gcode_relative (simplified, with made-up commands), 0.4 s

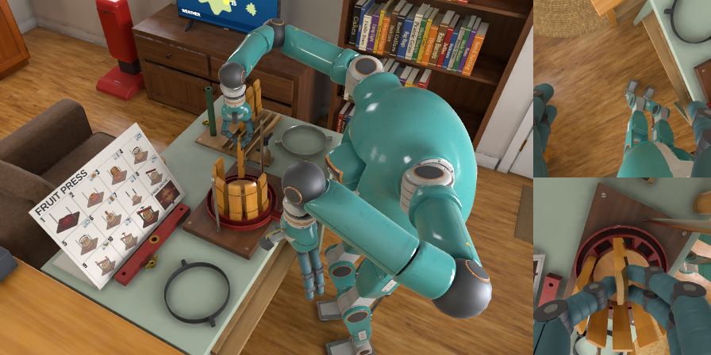R 423 -196 227, -5 1 -100, -98 18 5, 5, tips 0 -12 144, 12 10 146, -12 9 147. L 359 358 368, 1 -1 -100, 34 -94 1, 126, tips 0 75 145, 12 -74 147, -12 -74 147. Base. Camera 490 851 1129, -10 -69 -71, -99 14 0

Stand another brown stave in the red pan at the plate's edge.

T1 G91 G1 X-59.1 Y63.8 Z-2.0 A0.3 B0.5 C7.4 S0.0
